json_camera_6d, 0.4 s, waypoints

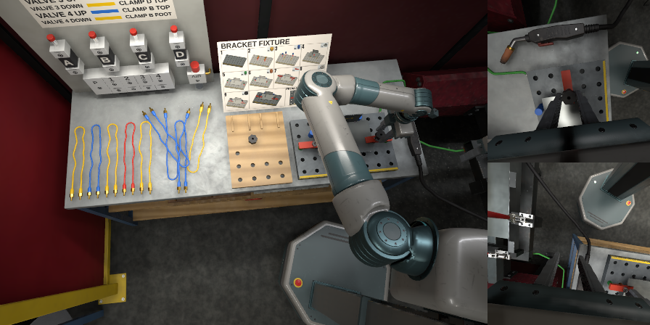R 804 -19 1105, -1 29 96, -99 10 -4, 46. L 529 -108 1205, -2 29 96, 10 95 -29, 36. Base. Camera 1199, 2 -29 -96
{"right": {"position": [0.804, -0.019, 1.105], "rotation": [0.110, 0.951, -0.289, -0.994, 0.102, -0.045], "gripper": 0.046}, "left": {"position": [0.529, -0.108, 1.205], "rotation": [0.995, -0.088, 0.047, 0.098, 0.952, -0.290], "gripper": 0.036}, "base": [0.000, 0.000, 0.000]}

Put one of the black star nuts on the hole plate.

{"right": {"position": [0.803, -0.018, 1.105], "rotation": [0.110, 0.951, -0.289, -0.994, 0.102, -0.044], "gripper": 0.046}, "left": {"position": [0.528, -0.103, 1.217], "rotation": [0.995, -0.089, 0.045, 0.098, 0.952, -0.289], "gripper": 0.000}, "base": [0.000, 0.000, 0.000]}
